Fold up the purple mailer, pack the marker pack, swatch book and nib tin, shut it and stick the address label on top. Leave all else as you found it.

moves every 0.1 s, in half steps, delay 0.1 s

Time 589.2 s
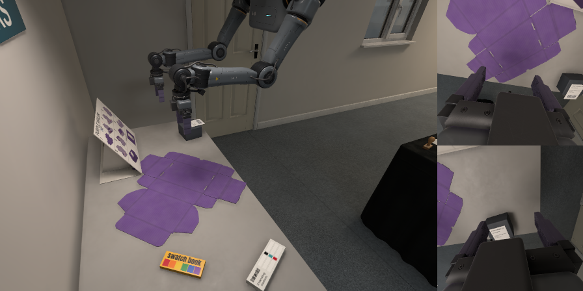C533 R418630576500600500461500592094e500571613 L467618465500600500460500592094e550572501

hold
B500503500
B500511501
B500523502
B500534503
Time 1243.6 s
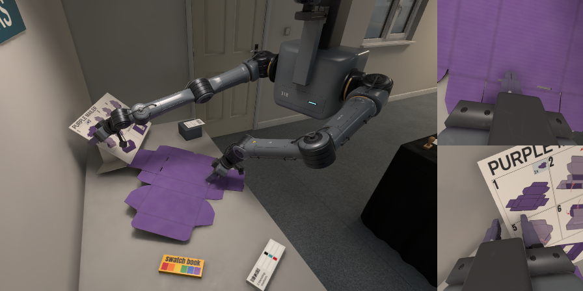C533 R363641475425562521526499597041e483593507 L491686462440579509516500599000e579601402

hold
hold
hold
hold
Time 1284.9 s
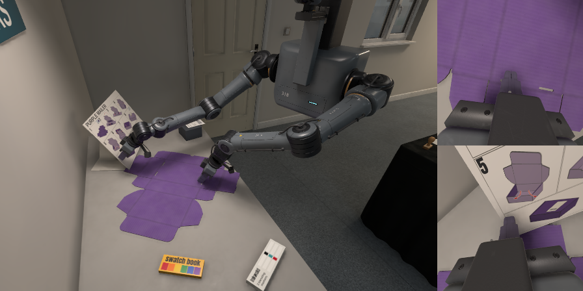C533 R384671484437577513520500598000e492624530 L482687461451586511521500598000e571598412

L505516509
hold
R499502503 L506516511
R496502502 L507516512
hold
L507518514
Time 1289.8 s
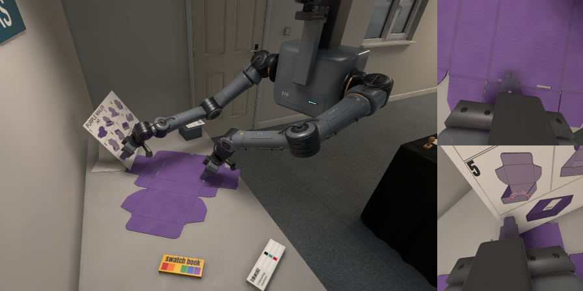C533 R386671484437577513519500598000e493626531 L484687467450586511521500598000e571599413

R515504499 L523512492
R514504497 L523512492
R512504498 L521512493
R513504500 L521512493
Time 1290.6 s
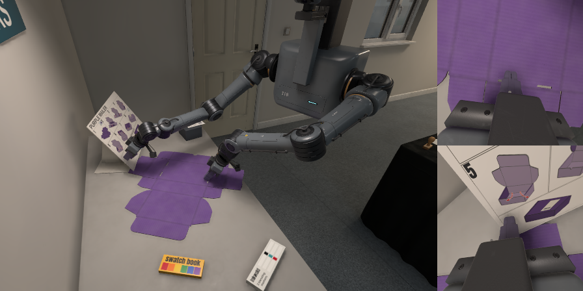C533 R390671483437577513520500598000e495629534 L489687465450586511521500598000e574599408

R512504498 L523512492
R514504497 L524512494
R515504499 L524512494
R513504500 L524512494
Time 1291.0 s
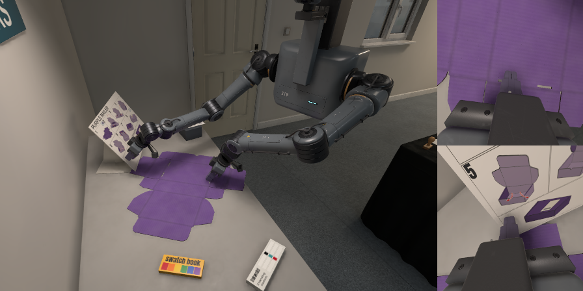C533 R393671483437577513519500598000e496630535 L492687464450586511521500598000e575599406

R512504498 L524512494
R512504498 L523512492
R512504498 L525512491
R512504498 L526512493
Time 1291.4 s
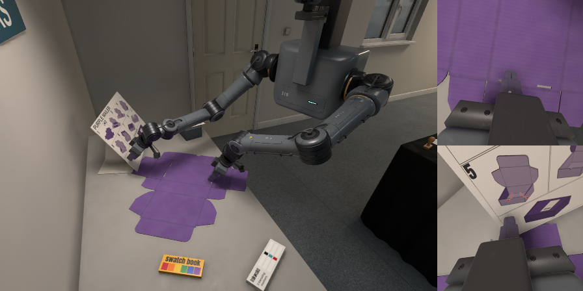C533 R395671482437577513519500598000e497631536 L494687464450586511521499598000e577599404

R513504500 L526512493e503496494
R513504500 L526512493
R512504498 L526512493
R512504498 L526512493
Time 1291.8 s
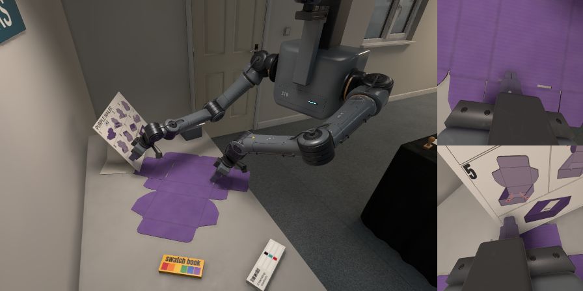C533 R398671482437577512519500598000e498632537 L496687463450586511521499598000e578598402

R512504498 L526512493
R512504498 L526512493
R512504498 L526512493
R512504498 L528514492
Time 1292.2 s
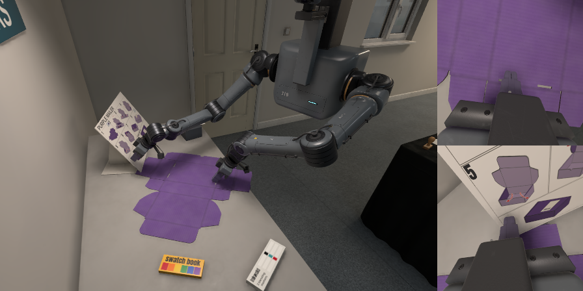C533 R400671481437577513519500598000e499633538 L499687462450586511521499598000e580598401

R511504499 L526512493
R507504501 L522512495
hold
hold
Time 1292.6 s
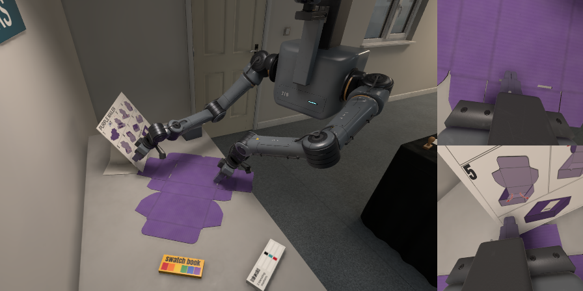C533 R402671481437577512519500598000e499633539 L501687461450586511521500598000e581598399

R510502502 L510508497
R520498503 L505500497
R529494503 L504482498
R533490503 L498466501500500500500
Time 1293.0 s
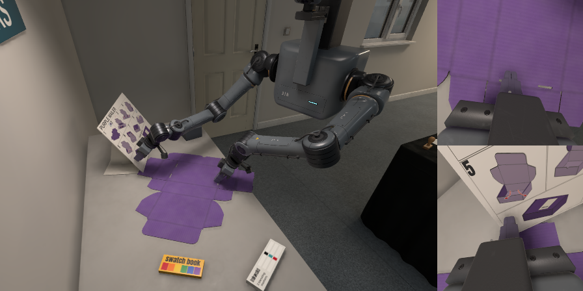C533 R404671481437577513520500598000e500634540 L501686461451587511521500598000e581598399

R531492515501496502500 L475464504501500506500e490482503
R528496531501492502500 L453470509502498512500e485486510
R532498548501488502500 L434466517503496519500e483492516
R540496558500486504500 L423460518504496520500
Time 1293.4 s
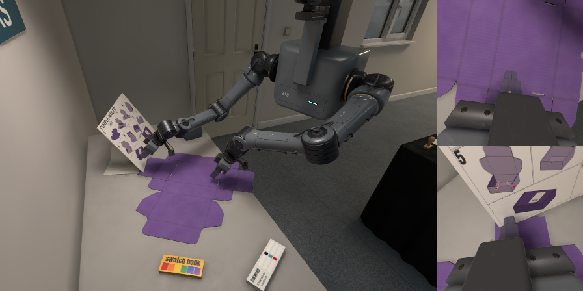C533 R411669486436576510515500599000e503637548 L494679462446583511520500598000e579595400

R545496564500484504500 L424462515504498520500
R546496566500482504500 L432466513504498520500
R548496565501482506500 L447472510502498517500
R548496565501484506500 L464482505501498511500
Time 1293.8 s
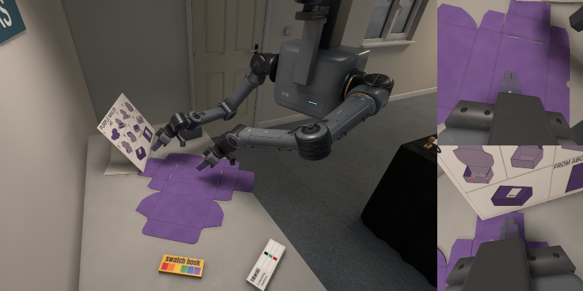C533 R422668500432574501502500600000e516643564 L478670466433574512518500598000e575595404

R540496558500486504500 L482492505501498506500
R534498548499488503500 L496498500
R525498534499492503500 L501500497e499494498
R518498525501494502500
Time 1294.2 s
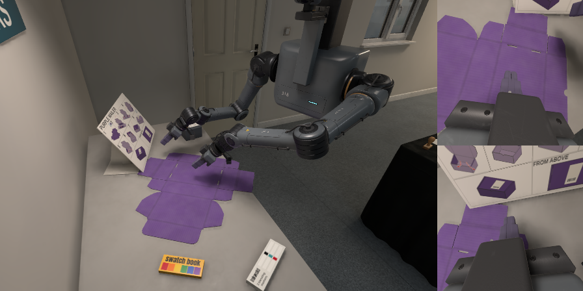C533 R430667512430571494492500600000e534647573 L475669466431571512517500599000e574595406

R507498514
hold
hold
hold
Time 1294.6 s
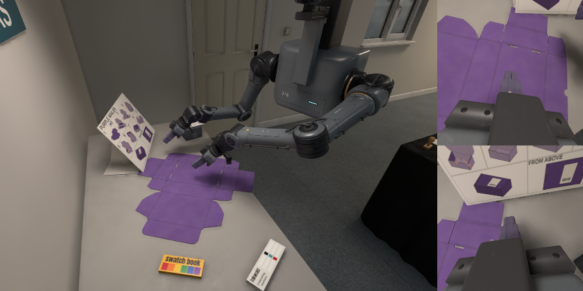C533 R432667515430571493490500599000e539649574 L475669466430571512517500599000e574594406

hold
hold
R498500496
R496498493
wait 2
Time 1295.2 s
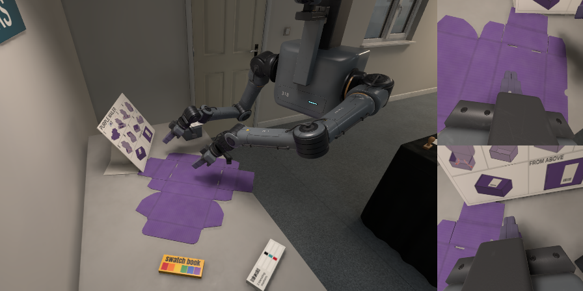C533 R432666514430571493490500599000e538648573 L475669466430571512517500599000e574594406

hold
R500500500
R500500496 L501500497
R502500490500498500500 L502500492 B500498498
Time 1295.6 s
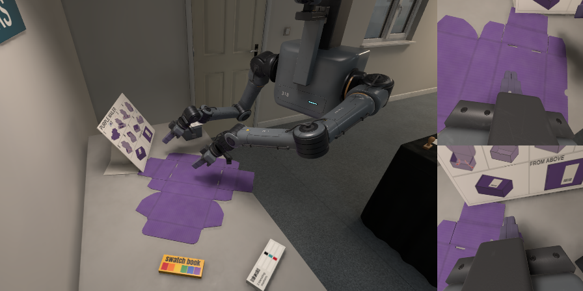C533 R431666514430571493490500599000e538648573 L475669466431571512517500599000e574594406

R503500485 L507500487500498500500 B500497496
R504500482500498500500 L508500485 B500496495
R505500475500498500500 L510500481500498500500 B499495493
R506500468500496500500 L513500473500496500500 B499494491
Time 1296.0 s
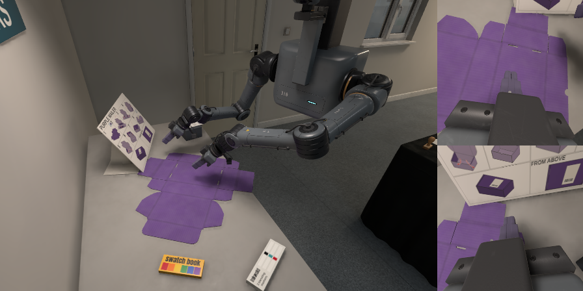C533 R431666513430571493489500599000e536648575 L475669466431571512517500598000e574594405

R508500464500494500500 L514500470500496500500 B499493490
R510500459 L516500467500496500500e518492475 B499491489
R509498452500496500500 L516500462500494500500e518490475 B499490487
R507498449500494500500 L516500458500494500500e524494469 B498490486
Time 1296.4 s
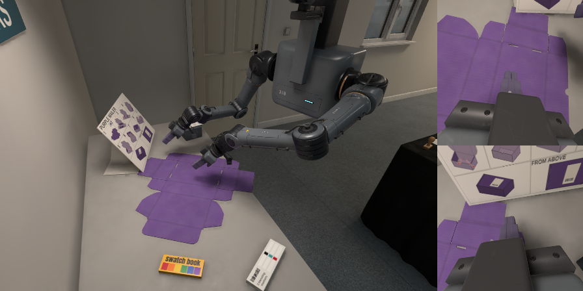C533 R432666513430571493490500599000e532646580 L475669466431571512517500598000e572594404

R510502443500492500500 L519500451500494500500e528496467 B497490485
R514502436500492500500 L524500447500494500500e530496466 B496489484
R513500434500492500500 L525502444500492500500e531494465 B496488483
R511500431500492500500 L522500443500492500500e531492465 B496487482
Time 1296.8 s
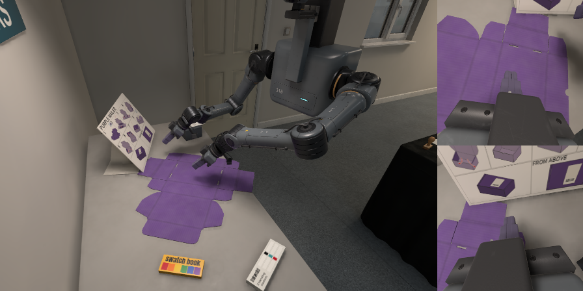C533 R432666513430571493489499599000e526644586 L475669465430571512517500599000e571592402

R512498428500492500500 L524498442500492500500e535492463 B497486480
R514500425500492500500 L528500438500492500500e538492462 B497485480
R515500422498492501500 L529502435500492500500e542492460 B497485479
R517500421500492500500 L531502434500492500500e545494461 B497485479
